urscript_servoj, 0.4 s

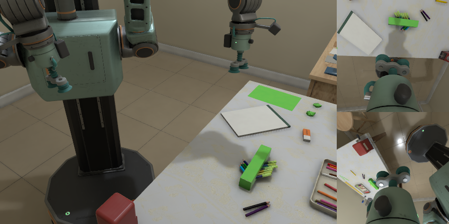R joints 145 8 69 93 59 -53 58, 454 16 314, 2 17 -99, -79 -60 -12, 40. L joints 146 -9 -82 115 -66 -42 -167, 361 494 270, 15 0 -99, 57 -81 9, 40. Torso joints 521. Camera 1063 159 636, -81 15 -57, 18 98 0
servoj([2.5359, 0.1345, 1.2000, 1.6271, 1.0259, -0.9237, 1.0057]) # right
rq_move(0) # right
servoj([2.5568, -0.1498, -1.4225, 2.0157, -1.1514, -0.7338, -2.9148]) # left
rq_move(0) # left
set_torso([0.521])

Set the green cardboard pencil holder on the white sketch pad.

servoj([2.5350, 0.1345, 1.1987, 1.6259, 1.0256, -0.9239, 1.0043]) # right
servoj([2.5438, -0.1709, -1.4140, 2.0241, -1.1293, -0.6633, -2.9121]) # left
